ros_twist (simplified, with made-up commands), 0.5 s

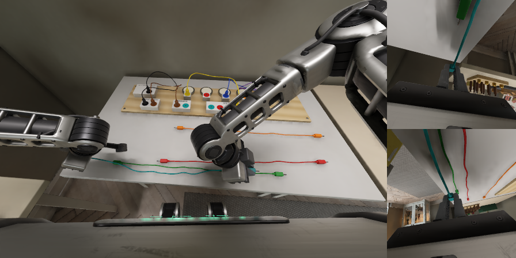R 234 -173 73, -6 -68 -73, 99 -10 2, 12. L 281 362 73, 6 68 -73, -100 6 -2, 12. Base. Head -1 55. Camera 112 -1 465, 57 -1 -82, -1 -100 0

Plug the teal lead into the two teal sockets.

right_twist: {linear: {x: 0.112, y: 0.033, z: 0.205}, angular: {x: 0.70, y: -0.24, z: -0.42}}
right_gripper: {position: 0.000}
left_twist: {linear: {x: 0.098, y: -0.141, z: 0.203}, angular: {x: -0.69, y: -0.22, z: 0.52}}
left_gripper: {position: 0.000}
cmd_vel: {linear: {x: 0.000, y: 0.000}, angular: {z: 0.000}}
head: {pan: 0.00, tilt: 0.00}
